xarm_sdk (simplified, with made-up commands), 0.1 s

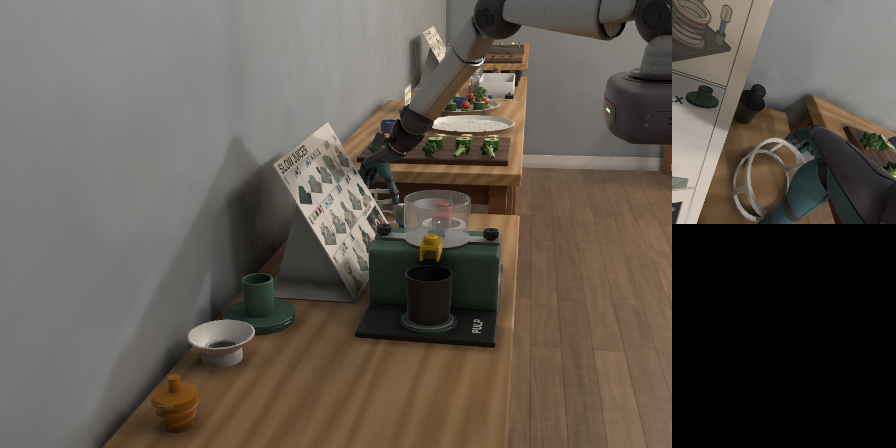R 646 -422 64, 2 -2 -100, 86 -52 3, 96, tips 15 -17 120, 21 106 124, 4 103 125, -12 104 122, -28 102 104. Base. Camera 275 1449 603, 23 -92 -30, -97 -24 -3
arm.set_servo_cartesian([645.8, -421.9, 63.9, 178.5, 0.3, 58.8])
arm.set_gripper_position(850)
arm.move_thumb(15.3, -17.4, 120.5)
arm.move_index(20.9, 106.4, 123.7)
arm.move_middle(4.0, 103.4, 125.0)
arm.move_ring(-12.5, 103.9, 121.5)
arm.move_little(-27.9, 101.5, 103.8)
base.move(0.0, 0.0, 0.0)

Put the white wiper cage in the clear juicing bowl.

arm.set_servo_cartesian([645.9, -421.8, 63.7, 178.5, 0.3, 58.8])
arm.set_gripper_position(811)
arm.move_thumb(15.3, -10.4, 122.5)
arm.move_index(20.8, 105.1, 124.0)
arm.move_middle(4.0, 101.9, 125.0)
arm.move_ring(-12.5, 100.4, 121.1)
arm.move_little(-27.9, 99.6, 104.7)
